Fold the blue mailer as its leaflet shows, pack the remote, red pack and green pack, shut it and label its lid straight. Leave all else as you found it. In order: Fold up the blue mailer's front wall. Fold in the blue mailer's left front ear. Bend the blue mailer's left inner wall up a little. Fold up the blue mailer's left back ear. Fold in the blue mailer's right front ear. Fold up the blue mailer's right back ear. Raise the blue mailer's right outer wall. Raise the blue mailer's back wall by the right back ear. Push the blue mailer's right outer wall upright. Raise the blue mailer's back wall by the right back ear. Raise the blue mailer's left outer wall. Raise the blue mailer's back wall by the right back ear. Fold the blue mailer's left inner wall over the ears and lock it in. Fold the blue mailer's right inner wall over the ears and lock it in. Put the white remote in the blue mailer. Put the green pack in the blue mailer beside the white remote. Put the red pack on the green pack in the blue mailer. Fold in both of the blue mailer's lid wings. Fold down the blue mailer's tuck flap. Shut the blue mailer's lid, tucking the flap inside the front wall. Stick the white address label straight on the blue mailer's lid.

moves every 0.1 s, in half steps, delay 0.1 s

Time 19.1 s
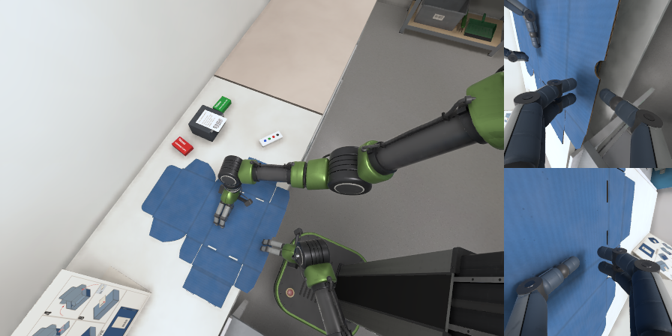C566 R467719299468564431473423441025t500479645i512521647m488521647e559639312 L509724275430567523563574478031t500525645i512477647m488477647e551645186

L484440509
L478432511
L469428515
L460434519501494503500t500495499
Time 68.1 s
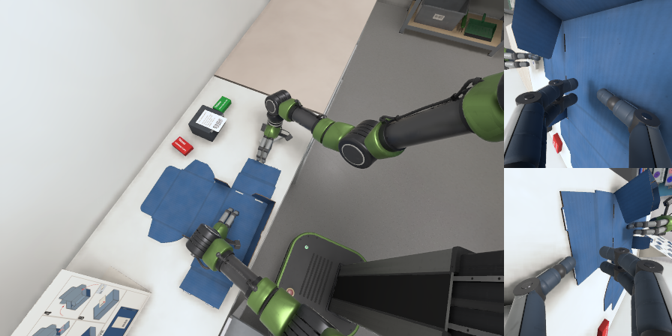C566 R506717363466561428474421444032t500475646i512524646m488524646e572640331 L476719302533566567469575442025t500521645i512478647m488479647e526642222

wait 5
R497500501
hold
hold
hold
R497512496
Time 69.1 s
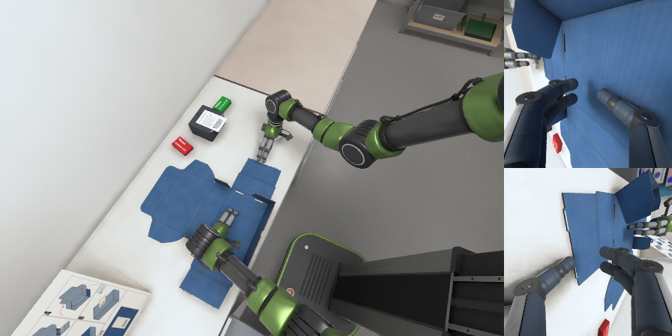C566 R507717363467561429474421444032t500475646i512524646m488524646e573640331 L476719301534566567469575442025t500521645i512478647m488479647e525642222

R495522493
R491522484
R488514480
R487508474t500499500
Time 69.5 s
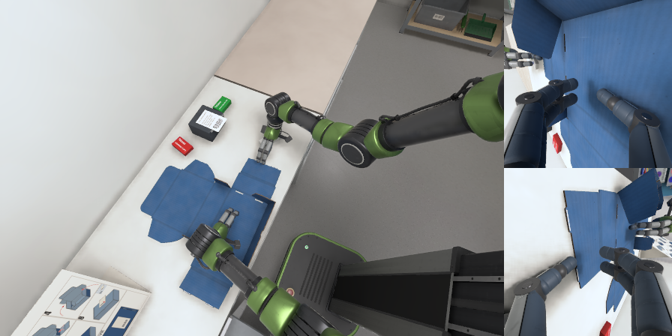C566 R506719362467561429474421444030t500477645i512524646m488524646e572639332 L476719301533566567469575442025t500521645i512478647m488479647e525642222

R487506473
hold
Rt500497501
hold
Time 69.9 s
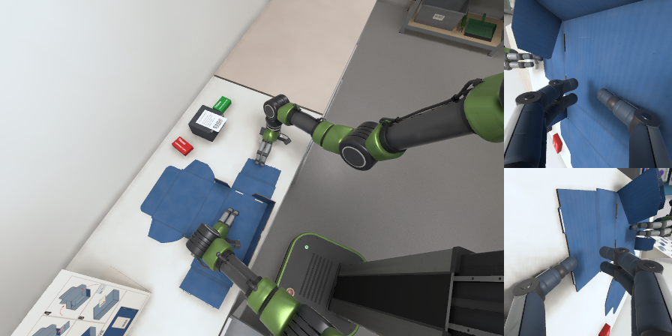C566 R505719360467562429474422443031t500476645i512524646m488524646e572640330 L476719302533566567469575442025t500521645i512478647m488479647e525642223

Lt500534502
R494508485
hold
R494506485
R492496485
R493484483t500498502
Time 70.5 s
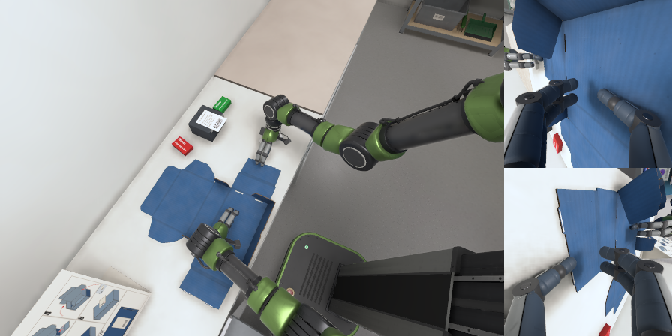C566 R505719360467563430474422443032t500475645i512524646m488524646e573640329 L476719302533566567469575442026t500522645i512478647m488479647e525642223

R492476482
R492472482t500502501 Lt500533503
R492470482t500507499
R491470479t500510498
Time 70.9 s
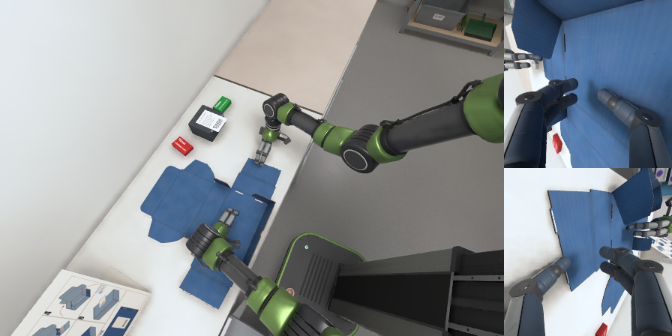C566 R504716359467563430474422443041t500466647i512524646m488524646e573641328 L476719302533566567469575442026t500521645i512478647m488479647e526642222

R488470475t500513498 Lt500533503
R487468470t500514498
R483468464t500515497
R482468458t500515497 Lt500532503
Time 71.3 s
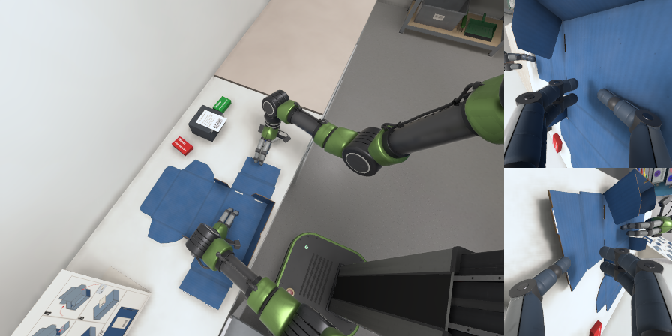C566 R503710358467563430473423443037t500470646i512524646m488524646e575642325 L475719301533566567469575441026t500522645i512478647m488479647e525642222

R480472453t500513498
R479476450t500506500
R480480453t500500501 Lt500531503
R481484456t500495502
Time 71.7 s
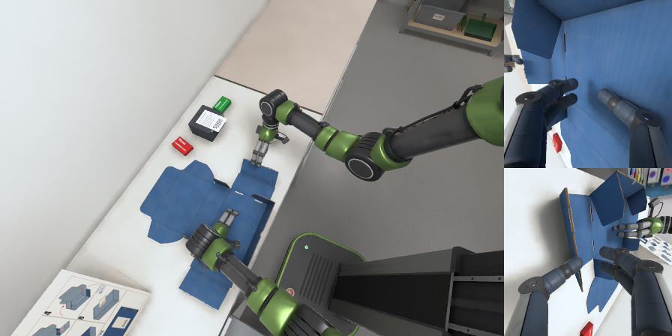C566 R501705352467563429474422443021t500486643i512524646m488524646e576643323 L475719301533566567469575442026t500522645i512478647m488479647e525642222

R487488470t500492502
R492492489t500492501
R507488520t500494501
R522486548
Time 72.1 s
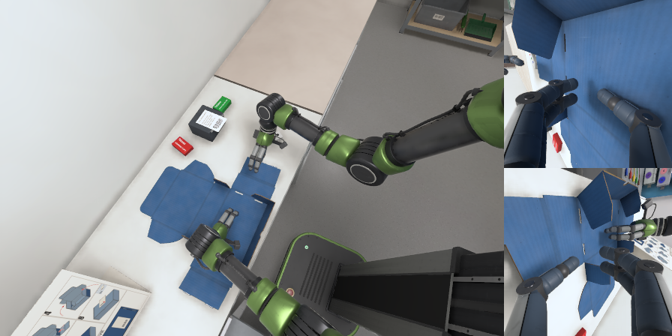C566 R499703347467562429474421444030t500477645i512524646m488524646e577643321 L475719301533566567469575442026t500522645i512478647m488479647e525642222

R529502568 Lt500530504
R532530572 L512524499
R526556557
R518572542 Lt500530503
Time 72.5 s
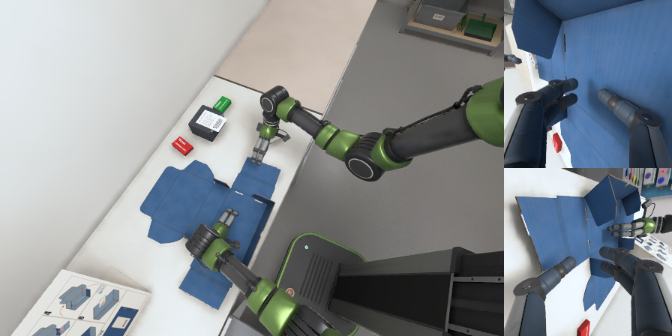C566 R502703355467561428474421444032t500475646i512524646m488524646e576642324 L475719301533566567469575442026t500521645i512478647m488479647e525642222

R514578528
R511578522
R508558514
hold
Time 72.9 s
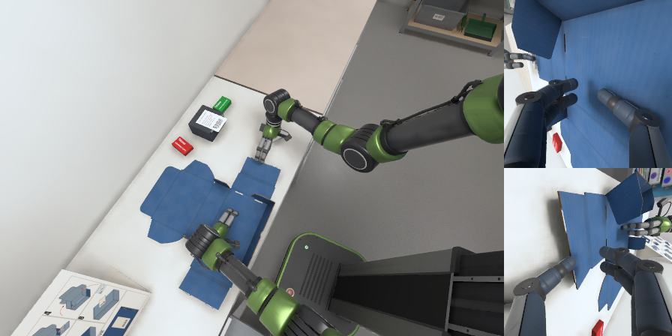C566 R505714361467561428474421445032t500475646i512524646m488524646e573640329 L475719301533566567469575442026t500521645i512478647m488479647e526642222

hold
hold
hold
hold
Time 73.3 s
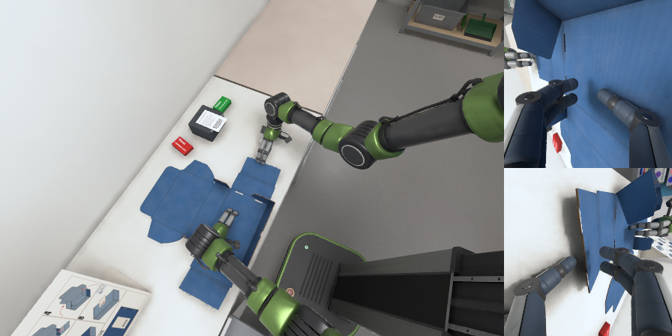C566 R506718362467561428474421444032t500475646i512524646m488524646e572640331 L475719301533566567469575442026t500521645i512478647m488479647e526642222

R498498499499502502500t500491500i500509500m500509500
R499496497t500483500i500517500m500517500
R500492496496504503500t500477500i500524500m500524500
R501494494496504503500t500469499i500523500m500523500
R503496495495504504500t500468498
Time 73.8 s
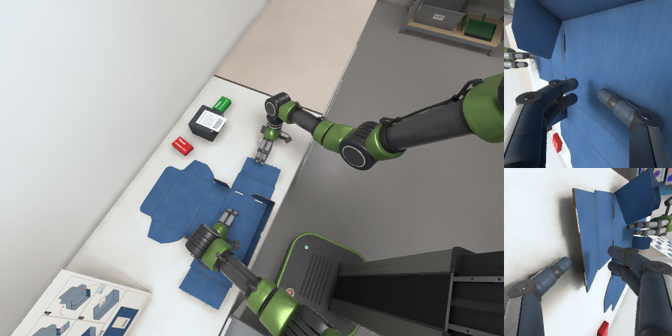C566 R505717361465561428474421445055t500467645i512539647m488539647e573640330 L475719301533566567469575442026t500521645i512478647m488479647e526642222

R503498495t500467497
R505500496496502503500t500466496
R505502496496502503500t500466495
R505504496496504503500t500465493
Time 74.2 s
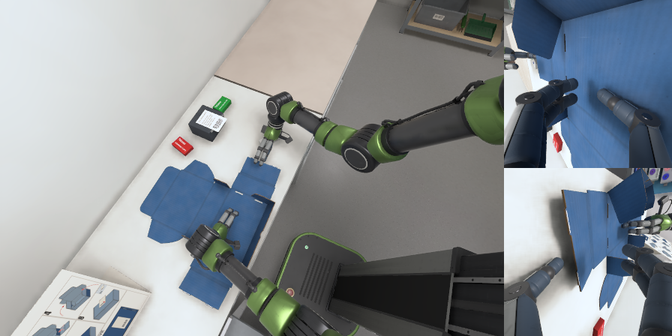C566 R505715360463559428476419447080t500456646i512554647m488554647e574641329 L475719301533566568469575442026t500521645i512478647m488479647e525642222

R505504496496504503500t500465492
R507504495495504502500t500465492
R507506495495502502500t500466491
R507506495495502502500t500467491
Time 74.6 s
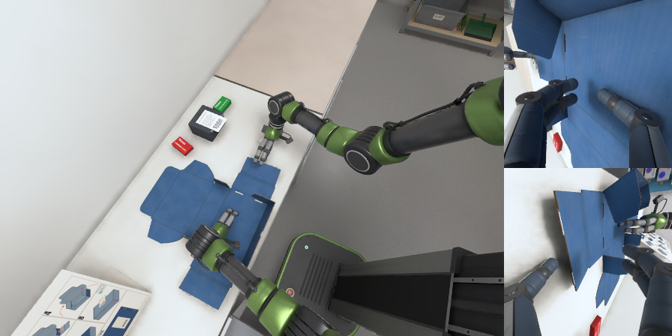C566 R505713359460557428477418448088t500449646i512554647m488554647e576641328 L475719301533566568469575442026t500521645i512478647m488479647e525642222

R507506495495502502500t500468491
R508506493495504502500
R508506493
R508506493496502500500
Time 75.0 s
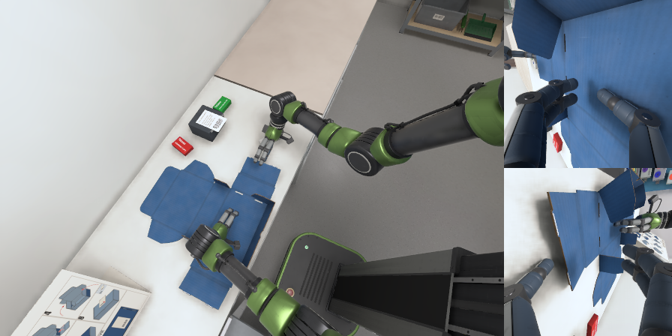C566 R505712358458554427478416450094t500443645i512554646m488554646e577642327 L475719301533566568469575442026t500521645i512478647m488479647e525642222

R509506491496502500500t500475492
R509506487495502502500
R512508482493504501500t500479493
R522510464490504501500t500482494
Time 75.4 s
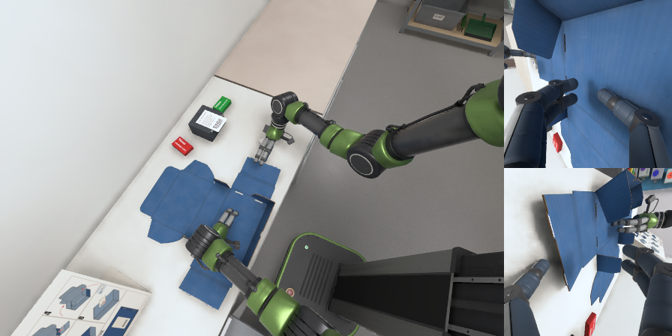C566 R505710357456553428479416451100t500437644i512554646m488554647e578643325 L475719301533566567469575442026t500521645i512478647m488479647e526642222

R526514448488504501500t500485495
R505514446t500488496
R474516456493502501500t500490497
R445516468t500492498
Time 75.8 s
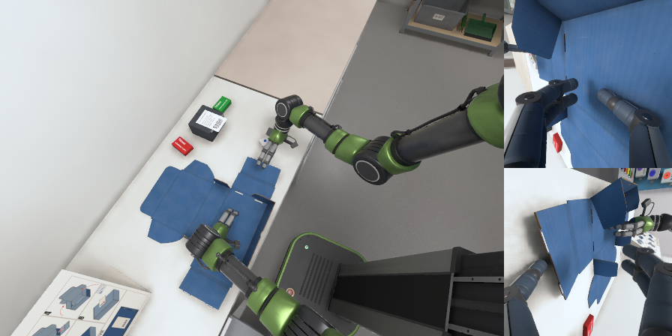C566 R507710352454551427479415453103t500434643i512554646m488554647e582644320 L476719301533566567469575442026t500522645i512478647m488479647e525642223

R429516475497502501500t500494499
R445514472t500495499
R472512464495500502500t500495500
R506510451t500496500
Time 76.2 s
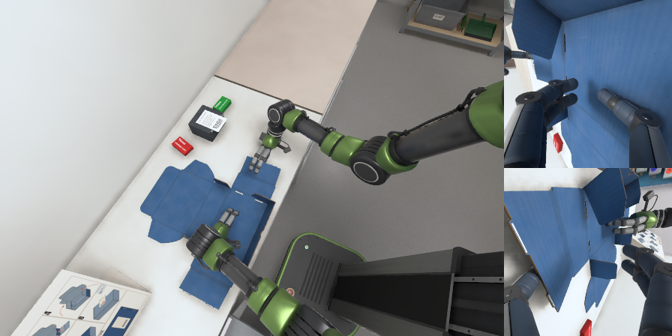C566 R499711348454552428478415452099t500438644i512554646m488554646e579644321 L476719301533566567469575442026t500521645i512478647m488479647e526642222

R532510440t500497500
R550506434493504505500t500497500
R557502433492510507500t500497499
R554484438491520513500t500497499
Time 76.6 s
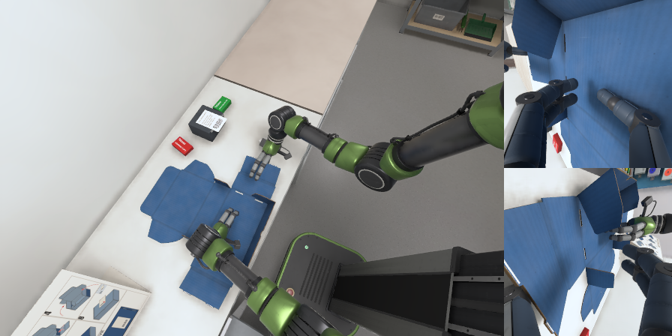C566 R502711341454551427479414453096t500441645i512554646m488554646e583645315 L476719301533566567469575442026t500521645i512478647m488479647e526642222

R546466448488528518500t500498499
R528452456485534524500
R510446460481538526500t500504501
R495450459479540527500t500506501
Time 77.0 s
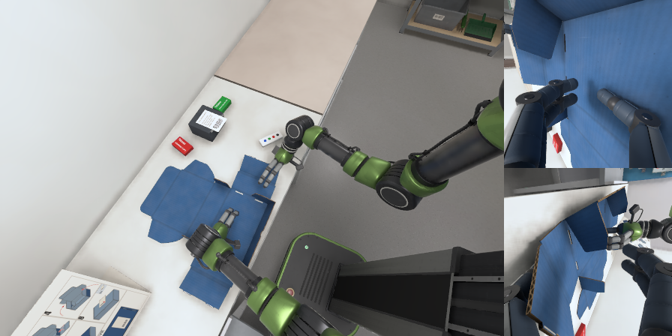C566 R509707332441543432481410460100t500437644i512554646m488554646e596647303 L476719301533566567469575442026t500521645i512478647m488479647e526642222

R486456454479538527500t500507502
R481466447478534524500t500508502
R478476445480530521500t500508501
R482486458485520515500t500507501
